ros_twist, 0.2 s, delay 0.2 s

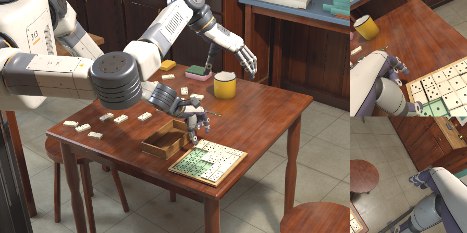R 625 17 375, 0 0 -100, 100 0 0, 96, tips 15 -12 123, 21 106 124, 4 106 125, -13 107 122, -28 104 102. L 525 221 47, 25 -5 -97, -42 -90 -6, 38, tips 15 -11 124, 15 -83 125, 6 -44 74, -10 -40 66, -21 -39 59. Base. Camera 687 -1289 983, -14 86 -49, 99 13 -5

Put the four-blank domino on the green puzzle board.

right_twist: {linear: {x: 0.000, y: 0.000, z: 0.000}, angular: {x: 0.00, y: 0.00, z: 0.00}}
right_gripper: {position: 0.096}
right_thumb: {thumb_x: 0.000, thumb_y: 0.000, thumb_z: 0.000}
right_index: {index_x: 0.000, index_y: 0.000, index_z: 0.000}
right_middle: {middle_x: 0.000, middle_y: 0.000, middle_z: 0.000}
right_ring: {ring_x: 0.000, ring_y: 0.000, ring_z: 0.000}
right_little: {little_x: 0.000, little_y: 0.000, little_z: 0.000}
left_twist: {linear: {x: -0.036, y: 0.238, z: 0.027}, angular: {x: 0.06, y: 0.18, z: 0.07}}
left_gripper: {position: 0.023}
left_thumb: {thumb_x: 0.000, thumb_y: -0.005, thumb_z: -0.004}
left_index: {index_x: 0.005, index_y: 0.008, index_z: -0.004}
left_middle: {middle_x: 0.000, middle_y: 0.000, middle_z: 0.000}
left_ring: {ring_x: 0.000, ring_y: 0.000, ring_z: -0.006}
left_little: {little_x: 0.000, little_y: 0.000, little_z: 0.000}
cmd_vel: {linear: {x: 0.000, y: 0.000}, angular: {z: 0.00}}
